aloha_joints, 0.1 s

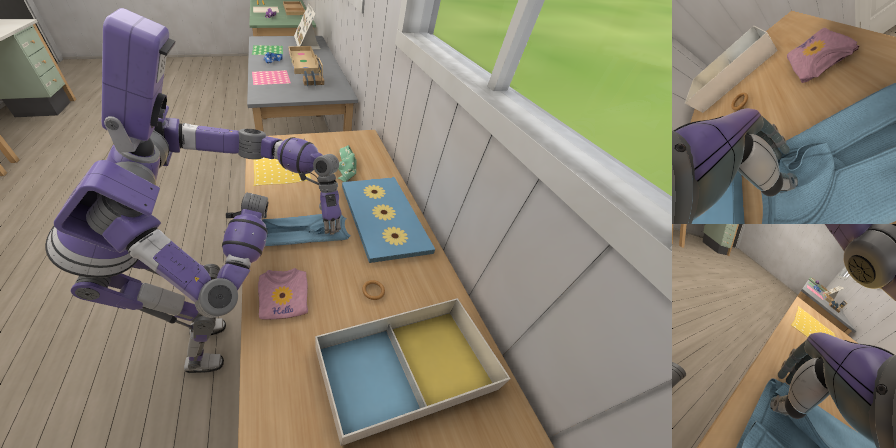R joints 75 33 -57 122 71 -69 -19, 374 34 28, 0 12 -99, 0 99 12, 28, tips 15 25 124, 21 68 126, 4 68 126, -13 68 122. L joints 109 5 -75 46 92 -72 -50, 619 -41 41, 0 16 -99, -6 98 16, 31, tips 15 -23 124, 21 -70 125, 4 -70 125, -13 -70 122. Torso joints 350. Base. Camera 472 -837 841, 16 70 -70, 98 -19 4
[1.909, 0.092, -1.307, 0.811, 1.606, -1.262, -0.875, 0.33, 0.015, -0.023, 0.124, 0.021, -0.070, 0.125, 0.004, -0.070, 0.125, -0.013, -0.070, 0.122, 1.302, 0.583, -0.994, 2.133, 1.246, -1.208, -0.332, 0.29, 0.015, 0.025, 0.124, 0.021, 0.068, 0.126, 0.004, 0.068, 0.126, -0.013, 0.068, 0.122, 0.350, 0.000, 0.000, 0.000]

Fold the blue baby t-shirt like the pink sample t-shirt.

[1.879, 0.127, -1.271, 0.855, 1.625, -1.221, -0.874, 0.32, 0.015, -0.024, 0.125, 0.020, -0.069, 0.126, 0.004, -0.069, 0.125, -0.014, -0.070, 0.122, 1.335, 0.571, -1.010, 2.135, 1.233, -1.262, -0.296, 0.28, 0.015, 0.026, 0.124, 0.021, 0.068, 0.125, 0.004, 0.068, 0.126, -0.013, 0.068, 0.121, 0.350, 0.000, 0.000, 0.000]
